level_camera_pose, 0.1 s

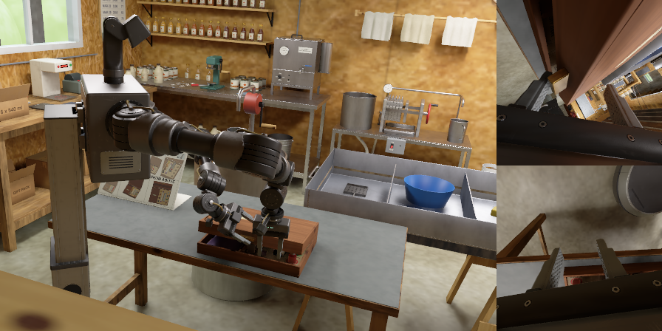R 111 735 1309, 1 100 8, -98 0 18, 50. L 54 791 1557, 80 58 18, 27 -61 74, 77. Base. Camera 924, 2 32 95, 100 -6 0
R528684577501600508402500518050 L514698639580558518527439574077 B500500500

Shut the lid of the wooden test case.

R528684578 L513702639579558519527439574076
